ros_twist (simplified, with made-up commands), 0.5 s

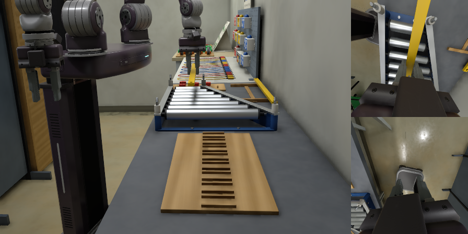R 102 -445 147, 0 0 -100, -92 -40 0, 40. L 326 89 131, 1 1 -100, 97 24 1, 19. Base. Camera 674 -1123 325, -32 91 -28, 95 32 -3

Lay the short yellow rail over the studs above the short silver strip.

right_twist: {linear: {x: -0.001, y: -0.001, z: 0.000}, angular: {x: 0.00, y: 0.00, z: 0.00}}
right_gripper: {position: 0.040}
left_twist: {linear: {x: -0.141, y: -0.171, z: -0.014}, angular: {x: -0.01, y: 0.00, z: 0.00}}
left_gripper: {position: 0.000}
cmd_vel: {linear: {x: 0.000, y: 0.000}, angular: {z: 0.000}}
